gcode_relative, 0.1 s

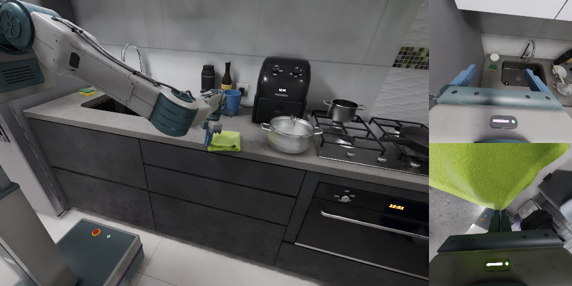R 386 -601 925, -12 12 -99, -71 -71 0, 3. L 426 390 1566, 82 0 -58, 0 -100 0, 110. Camera -368 -835 1411, 82 22 -52, 28 -96 3

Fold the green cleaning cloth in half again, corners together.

T1 G91 G1 X0.1 Y0.0 Z-0.7 A-0.4 B0.2 C0.0 S43.5
